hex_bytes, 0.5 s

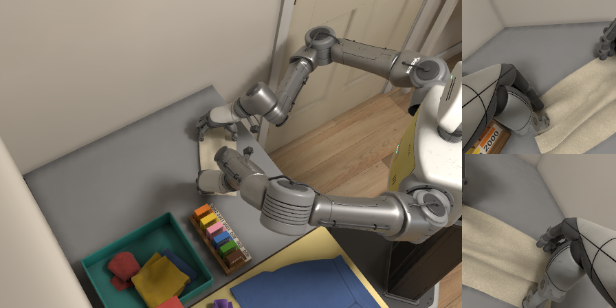R 42 1487 975, -5 100 -3, -100 -4 7, 88, tips 10 -3 134, 25 101 135, 7 101 135, -12 102 131. L 29 1488 800, 8 97 24, 99 -5 -10, 5, tips 16 -35 134, 17 -65 135, 7 -47 78, -11 -44 69. Base. Camera 1504, 5 85 52, 100 -6 0

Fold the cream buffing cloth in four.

8008008008008008006E78108B98067F67878007FF797800801784800800800800800800800F1E800800800800800800800800800800800800800800800
